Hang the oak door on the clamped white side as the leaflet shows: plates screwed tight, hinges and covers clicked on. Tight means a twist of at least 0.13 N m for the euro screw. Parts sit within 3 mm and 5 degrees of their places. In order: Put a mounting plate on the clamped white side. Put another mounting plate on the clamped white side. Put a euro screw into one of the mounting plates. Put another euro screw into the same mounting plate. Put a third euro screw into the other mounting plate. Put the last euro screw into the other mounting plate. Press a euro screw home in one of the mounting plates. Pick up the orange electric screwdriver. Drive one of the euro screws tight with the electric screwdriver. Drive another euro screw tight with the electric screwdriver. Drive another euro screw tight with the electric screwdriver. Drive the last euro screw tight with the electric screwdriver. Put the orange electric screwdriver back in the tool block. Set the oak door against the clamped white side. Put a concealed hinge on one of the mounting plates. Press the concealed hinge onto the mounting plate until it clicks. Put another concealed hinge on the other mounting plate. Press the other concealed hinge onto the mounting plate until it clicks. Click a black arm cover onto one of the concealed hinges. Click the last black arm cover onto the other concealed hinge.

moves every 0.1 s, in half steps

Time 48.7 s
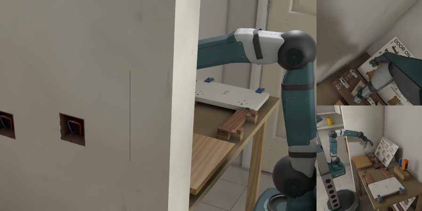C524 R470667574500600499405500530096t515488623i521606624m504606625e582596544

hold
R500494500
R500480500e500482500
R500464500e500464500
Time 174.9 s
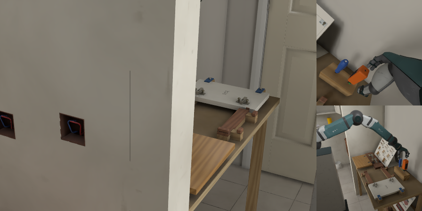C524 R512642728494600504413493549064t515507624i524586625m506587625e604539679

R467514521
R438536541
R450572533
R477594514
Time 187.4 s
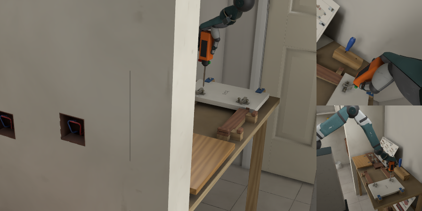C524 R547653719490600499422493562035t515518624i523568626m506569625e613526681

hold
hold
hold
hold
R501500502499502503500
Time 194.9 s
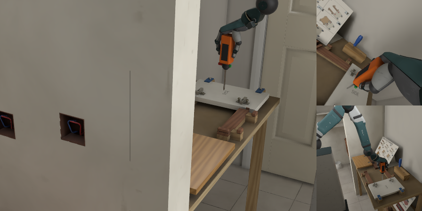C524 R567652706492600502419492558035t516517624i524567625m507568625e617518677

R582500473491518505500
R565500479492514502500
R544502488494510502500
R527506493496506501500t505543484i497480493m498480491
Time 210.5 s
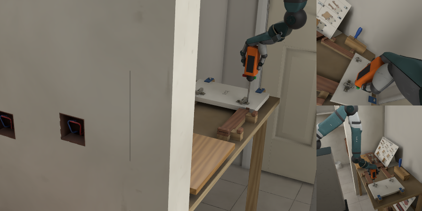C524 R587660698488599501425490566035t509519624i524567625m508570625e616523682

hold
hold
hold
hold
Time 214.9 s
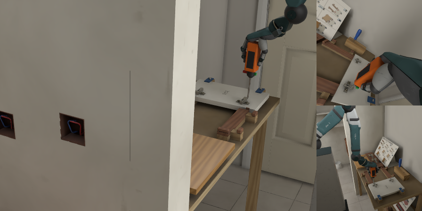C524 R587655697488599500425491566035t511519624i524567625m508570626e619518679

hold
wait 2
Rt506541485m498479491
hold
hold
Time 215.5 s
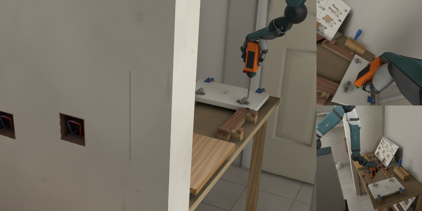C524 R587655697488599500425491566035t510519624i524567625m507570626e619518679

R501502504498504501500
R504506507496508501500
R504508505496506501500
R501508502
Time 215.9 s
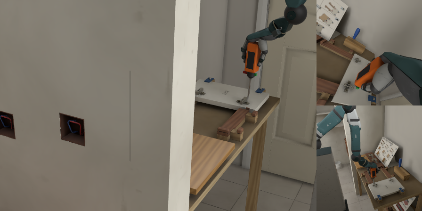C524 R587657697487599498428492569035t509519624i524567625m507570626e619519680

R500508500
R502506499
R502506499
R500506500
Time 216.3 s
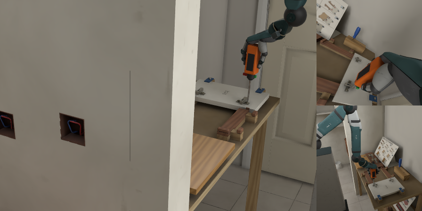C524 R587658697487599498428492569035t509519624i524567625m507570626e617521681

R500506500
R500508500
R500512500
R500514500
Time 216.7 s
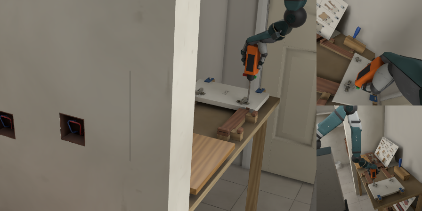C524 R587659697487599498428492569035t509519624i524567625m508570625e617521682

hold
R502516499500500500500t510541485m498478491
hold
R501516497
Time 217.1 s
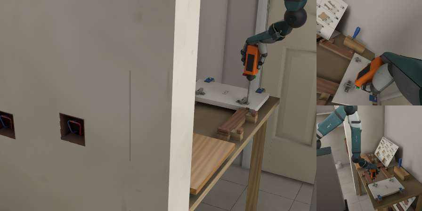C524 R587659698486599499428491569035t510519624i524568625m507570625e617522682

hold
hold
hold
R501518496
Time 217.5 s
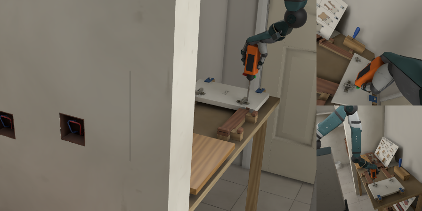C524 R587659698486599499428491569035t510519624i524568625m507570625e617522682

hold
hold
hold
hold
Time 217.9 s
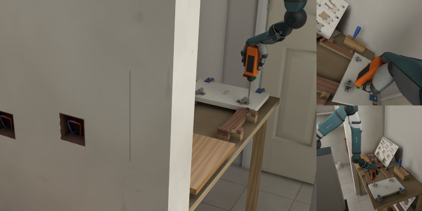C524 R587660698487599499428491569035t510519624i524567625m507570625e617522682

hold
hold
hold
hold
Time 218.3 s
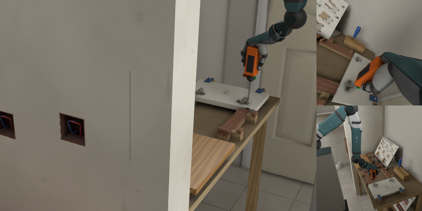C524 R587660698487599499428491569035t510519624i524567625m507570625e616522682

R499512498
hold
hold
hold
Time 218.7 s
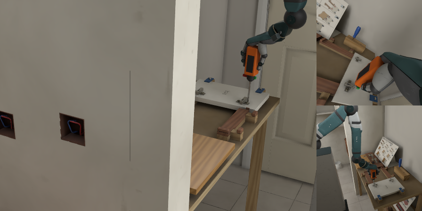C524 R587660698487599499428491569035t510519624i524567625m507570625e616522682

hold
hold
hold
hold
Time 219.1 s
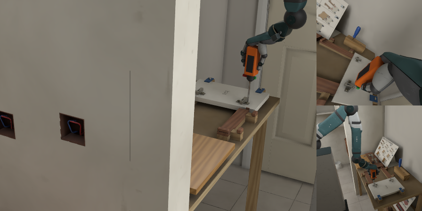C524 R587660698487599499428491569035t510519624i524567625m507570625e616523682

hold
hold
hold
hold
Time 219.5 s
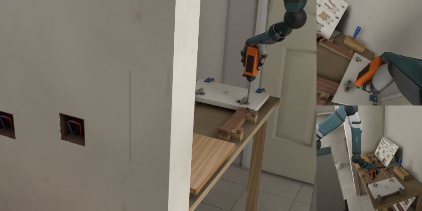C524 R587660698487599499428491569035t510519624i524567625m507570625e616523682

hold
hold
hold
hold
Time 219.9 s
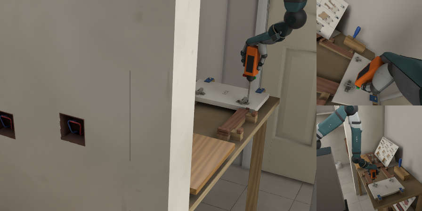C524 R587660698487599499428491569035t510519624i524567625m507570625e616523682

hold
hold
hold
hold
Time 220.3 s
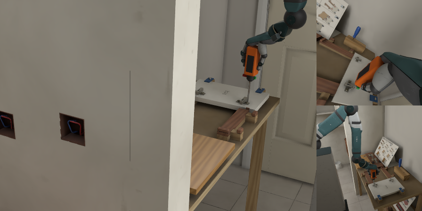C524 R587660698487599499428491569035t510519624i524567625m507570625e616523682

hold
hold
hold
hold
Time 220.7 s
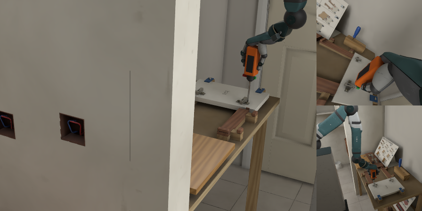C524 R587660698487599499428491569035t510519624i524567625m507570625e616523682

hold
hold
hold
hold
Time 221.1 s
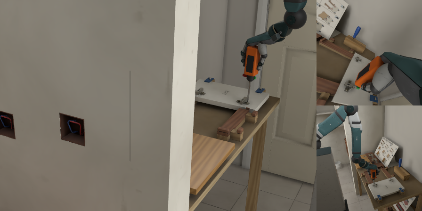C524 R587660698487599499428491569035t510519624i524567625m507570625e616523682

hold
hold
hold
hold
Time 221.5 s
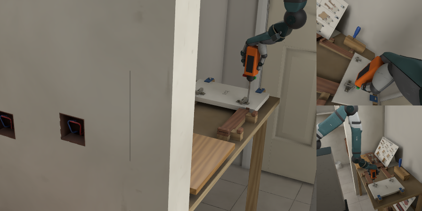C524 R587660698487599499428491569035t510519624i524567625m507570625e616523682

hold
hold
hold
hold
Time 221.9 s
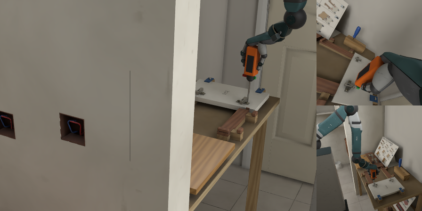C524 R587660698487599499428491569035t510519624i524567625m507570625e616523682

hold
hold
hold
hold
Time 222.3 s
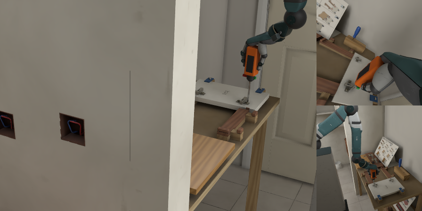C524 R587660698487599499428491569035t510519624i524567625m507570625e616523682

hold
hold
hold
hold
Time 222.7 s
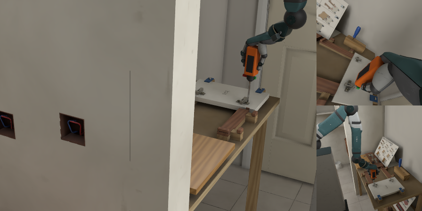C524 R587660698487599499428491569035t510519624i524567625m507570625e616523682

hold
R499502498
R499494496
R499486496
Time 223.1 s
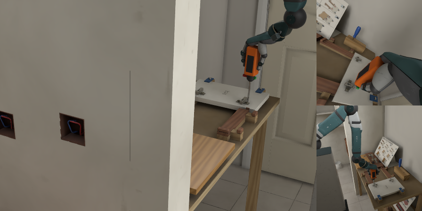C524 R587660698487599498428492569035t511518624i524568625m507570625e617522682

R498480494
R498484494
hold
R498498501500500500500
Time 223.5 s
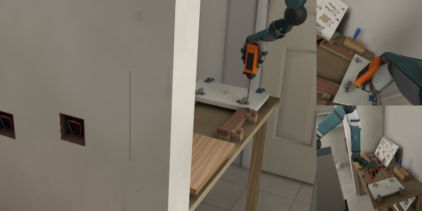C524 R587657697487599498428492569035t512518624i524568625m507570625e618519680

hold
Rt506541485
R501498497
hold
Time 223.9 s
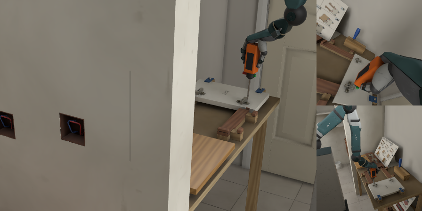C524 R587657697487599498428492569035t512518624i524568625m507570625e618520680

hold
hold
R501500497
R501502496500498500500
R499504496
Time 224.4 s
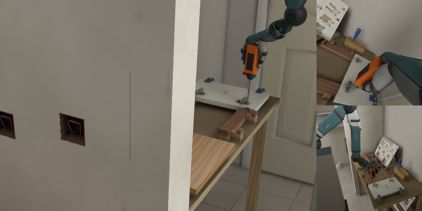C524 R587658696487599498427492568035t511518624i524568625m507570625e617520680

R499504498
R500504500
R500504500
R500504500
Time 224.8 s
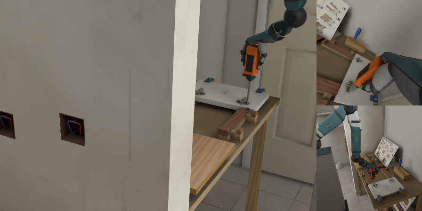C524 R587659696487599498427492568035t511518624i524568625m507570625e617521681

Rt505541485
hold
hold
hold
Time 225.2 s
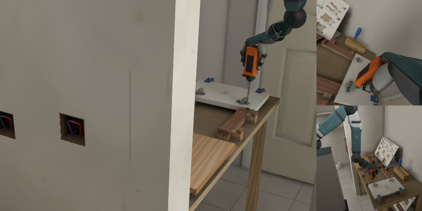C524 R587659696487599498427492568035t510518624i524568625m507570625e616522681

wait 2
R502502499
R504506499
R501510497
R501510497
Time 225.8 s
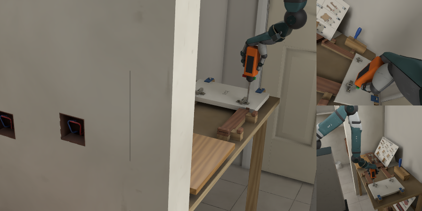C524 R587660696486599498427491568035t510519624i524568625m507570625e616522681

R501512497
R502514499
hold
Rt511541486
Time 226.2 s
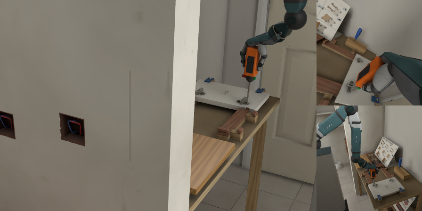C524 R586660695486599498427491568035t506519623i524567625m508571625e615523681

hold
hold
R509514508499502496500
hold
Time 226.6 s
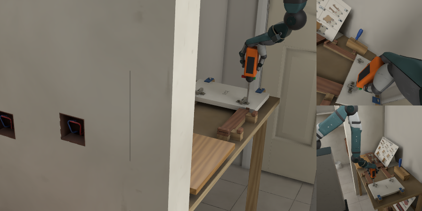C524 R586660694486599498426490567034t503520623i524566625m508572625e615523680

hold
R510500511
R510488511
R510486511499502498500
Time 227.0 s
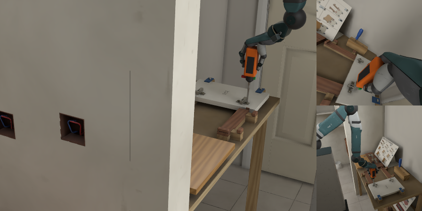C524 R586660694486599498426491567034t504520623i524566625m508572626e615522680

R509484508503498497500
R503484501506490494500
R498484494510482491500
R496482489511478490500
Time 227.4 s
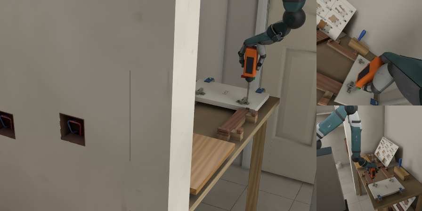C524 R585659694489599502421490560035t507519623i524567625m508571626e615521678

R498488486511478490500
R494496487510482492500t508541485m498479491
R494498487506486494500
R497498490503492497500
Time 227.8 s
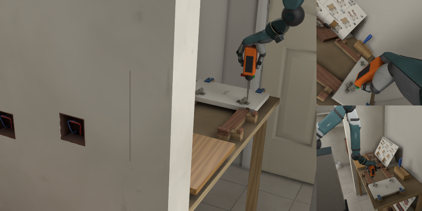C524 R584657692494600508413491549035t510519624i524567625m507570626e615519676

R501498496501496497500t506541485
hold
R500498500500500500500
hold
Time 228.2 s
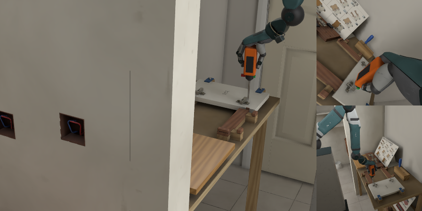C524 R584657691495600509412492546035t508519624i524567625m507570626e615519675

R498494501
R482468510
R461442523499502503500t506540486
R438448537497506503500
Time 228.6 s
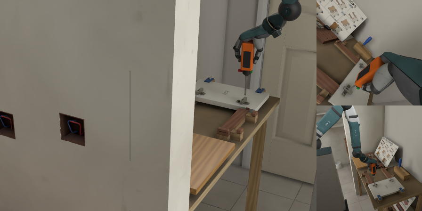C524 R580651693494599508412491547035t508519624i524567625m507570626e619514673

R419470547494506502500
R408486553494506502500
R406488554495506504500
R410490552495506504500
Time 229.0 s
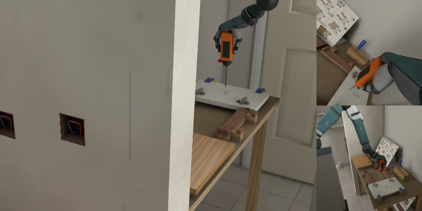C524 R561647703493600504414492551035t507519623i524567625m507571626e618514673

R410488552495506504500
R409488555497506503500
R407490556497506505500t506540486
R408492553497506505500
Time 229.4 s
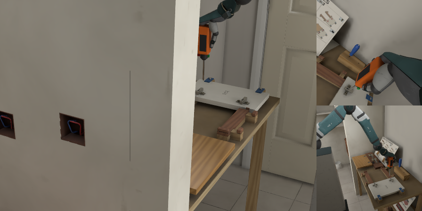C524 R544646713492600501417493555035t507519623i524567625m507571626e613521676

R409494551497504503500
R407494549499502503500
R404496548
R404500546
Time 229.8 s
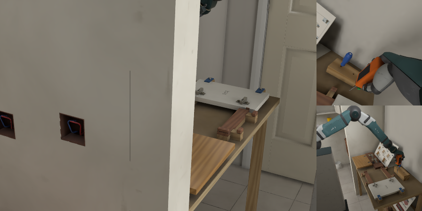C524 R521645725491600499418493557035t506519623i524567625m507571626e607534679

R407504545
R424506537501498502500
R444508527
R469512514
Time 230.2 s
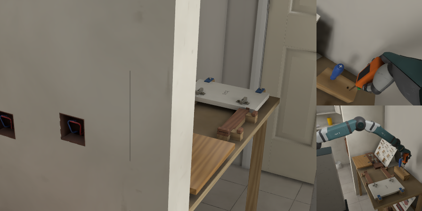C524 R505647732491600499418493556035t506519623i524567625m507571626e601551682

R489514506
R499510503
hold
R502498499501500502500t506540486
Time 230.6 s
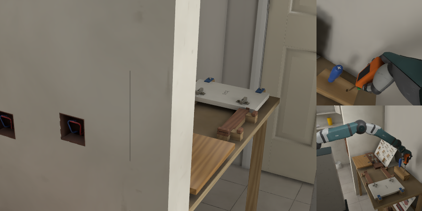C524 R503649733490600499418492556035t506519623i524567625m507571626e600555682

R502498499
hold
hold
R498498494
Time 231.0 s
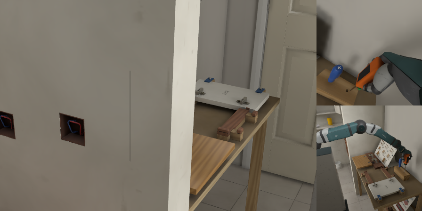C524 R503649733490599499418492556034t504520623i524567625m507571626e600554682

R494500489500498500500
R495502491
R499506496
R502510499
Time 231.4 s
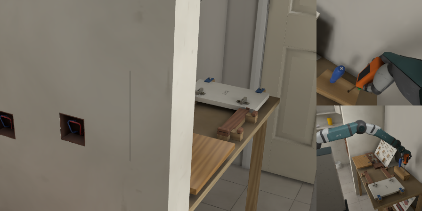C524 R502650732490599499417492556034t504520623i524567625m507571626e600555682

R502512499
R502512499
R500512500
R500506500
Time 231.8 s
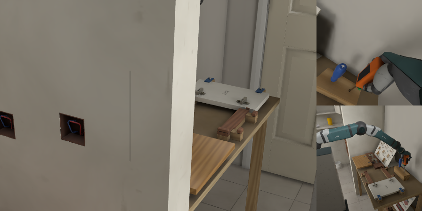C524 R502653731490599499417492556034t504520623i524567625m507571626e599558682

hold
hold
hold
R503518501500502500500
R503536503498504501500
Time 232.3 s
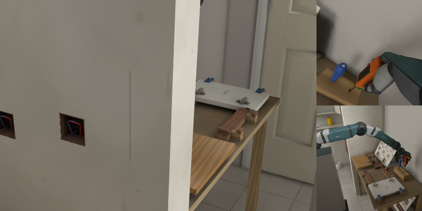C524 R502655732489599499418492556034t504520623i524567625m507571626e599559682

R506548504498504501500
R504544505499504503500
R505534503499504503500
R503524503
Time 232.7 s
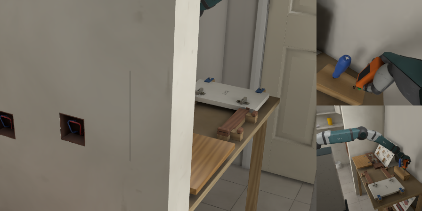C524 R503664732488599498419492558034t504520623i524567625m507571626e599567683

R503516503500502500500
R503508503
R503502501
hold
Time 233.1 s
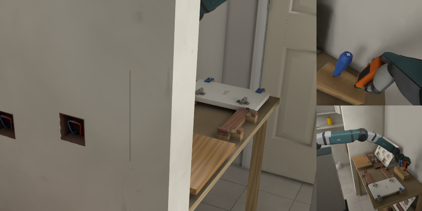C524 R503667732488599497420492559034t504520623i524567625m507571626e599569683

hold
Rt509539486
hold
hold
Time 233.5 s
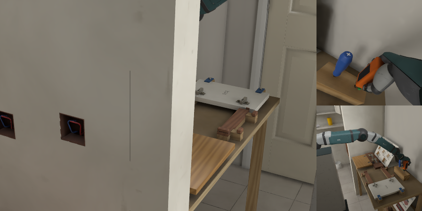C524 R503667732488599497420492559034t505519623i524567625m507571626e599569683

hold
R503496501
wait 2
R503498501
hold
Rt504521495i499490497m499489496
R503498501t499500500i500499500m500499500
Rt500498500i500502500m500502500
Rt500496500i500504500m500504500
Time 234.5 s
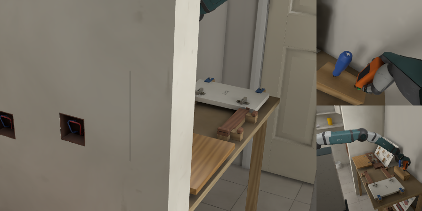C524 R503667733488599497420492559038t505517623i524568626m507572626e599569683

Rt503493500i500511500m500509500
Rt507491500i500515499m500512499
Rt508495501i500511500m499507499
Rt506499501i500504500
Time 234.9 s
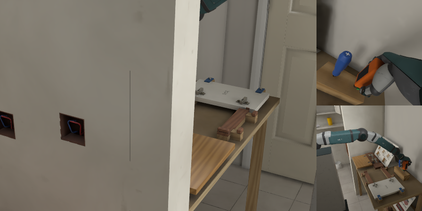C524 R503667733488599498420492559059t511509623i524582625m507583625e599569683

Rt504502501
Rm500499500
R500482500
R500450500
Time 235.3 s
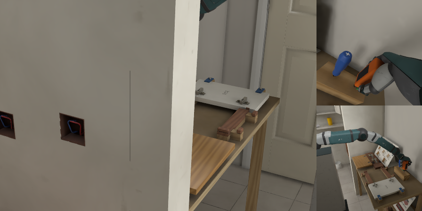C524 R503666733488599497420492559056t515511624i524582625m506583625e599568683

R500424500
R502416499
R514414491501498497500
R536410476502494493500
